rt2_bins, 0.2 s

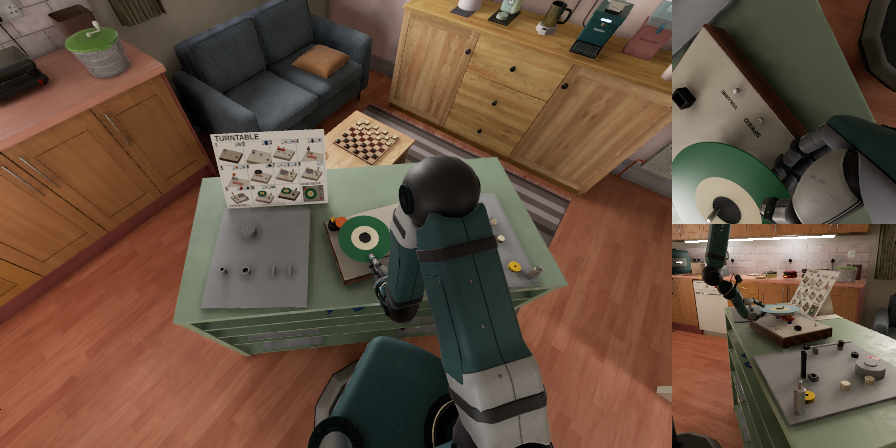R 367 308 112, 60 78 -17, 0 -22 -98, 14, tips 15 32 124, 24 61 125, 7 61 126. Base. Head 32 58. Camera -1 210 903, 45 28 -85, 53 -85 0

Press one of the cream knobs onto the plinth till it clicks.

0 122 122 129 128 128 128 218 128 128 128 128 128 128 128 128 128 128 128 128 128 128
